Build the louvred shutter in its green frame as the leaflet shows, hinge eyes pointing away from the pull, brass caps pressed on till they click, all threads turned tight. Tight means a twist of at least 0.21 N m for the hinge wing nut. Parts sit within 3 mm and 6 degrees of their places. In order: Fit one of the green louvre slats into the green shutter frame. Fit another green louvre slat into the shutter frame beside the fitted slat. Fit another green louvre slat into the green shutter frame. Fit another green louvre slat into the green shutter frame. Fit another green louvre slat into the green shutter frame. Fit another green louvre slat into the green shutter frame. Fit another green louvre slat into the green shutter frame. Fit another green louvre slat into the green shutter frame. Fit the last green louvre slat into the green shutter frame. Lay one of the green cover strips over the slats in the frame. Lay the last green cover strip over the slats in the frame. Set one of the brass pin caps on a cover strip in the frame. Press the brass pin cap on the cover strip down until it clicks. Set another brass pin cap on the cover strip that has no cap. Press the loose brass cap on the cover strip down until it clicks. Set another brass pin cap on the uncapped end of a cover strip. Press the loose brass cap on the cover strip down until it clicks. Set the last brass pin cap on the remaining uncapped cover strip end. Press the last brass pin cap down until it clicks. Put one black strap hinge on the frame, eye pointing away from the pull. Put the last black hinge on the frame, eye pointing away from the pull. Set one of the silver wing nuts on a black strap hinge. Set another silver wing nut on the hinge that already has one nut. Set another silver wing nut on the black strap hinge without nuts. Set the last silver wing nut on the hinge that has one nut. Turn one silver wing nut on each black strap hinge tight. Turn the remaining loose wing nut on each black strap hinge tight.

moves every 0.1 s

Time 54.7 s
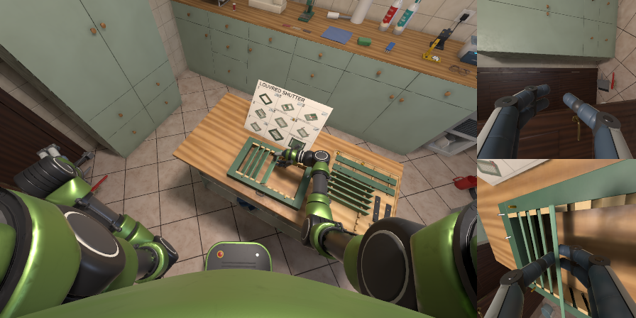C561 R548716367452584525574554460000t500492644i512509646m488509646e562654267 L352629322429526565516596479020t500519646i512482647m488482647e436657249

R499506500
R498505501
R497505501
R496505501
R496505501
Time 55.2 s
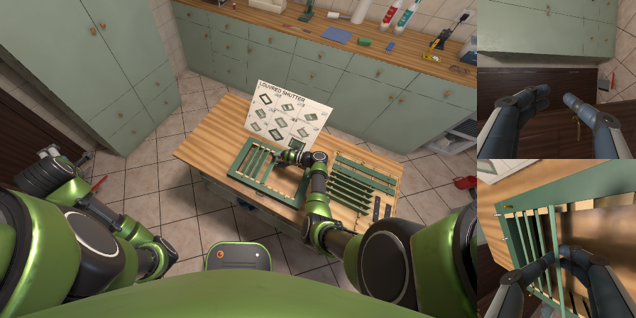C561 R547719368452584525574554460000t500492644i512509646m488509646e562653268 L352629322429526565516596479020t500519646i512482647m488482647e436657249

R496504501
R496504501
R496504501
R496505501
R496505501
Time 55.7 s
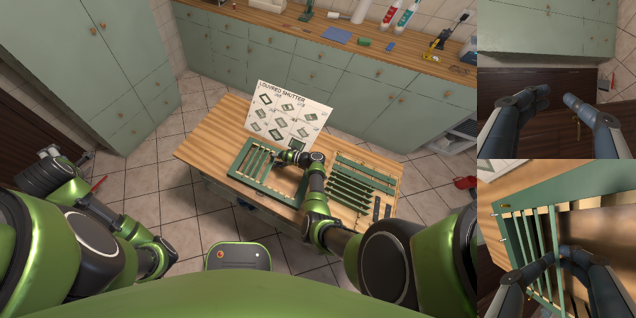C561 R545721368452584525574554460000t500492644i512509646m488509646e562653270 L352629322429526565516596479020t500519646i512482647m488482647e436657249

R497505501
R497505501
R497505501
R496505501
R496505501
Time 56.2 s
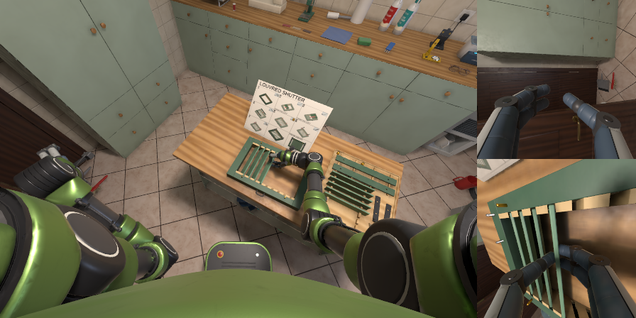C561 R543724369452584525574554460000t500492644i512509646m488509646e562652272 L352629322429526565516596479020t500519646i512482647m488482647e436657249

R496505501
R497504501
hold
hold
hold
Rt500523487i500478488m500477488
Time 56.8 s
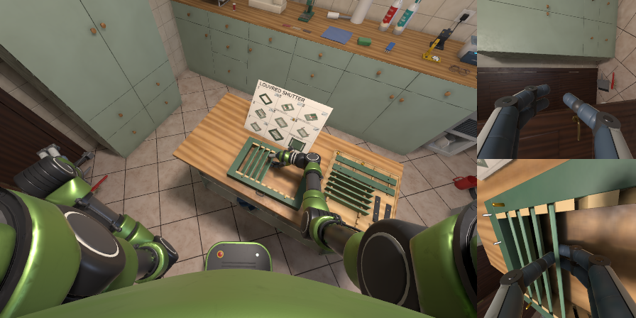C561 R542725370452584525574554460000t500492644i512509646m488509646e562652273 L352629322429526565516596479020t500519646i512482647m488482647e436657249

Rt500511495i500489495m500489495
Rt500499500i500501500m500501500
Rt500498500i500502500m500502500
Rt500498500i500503500m500503500
Rt500498500i500503500m500503500
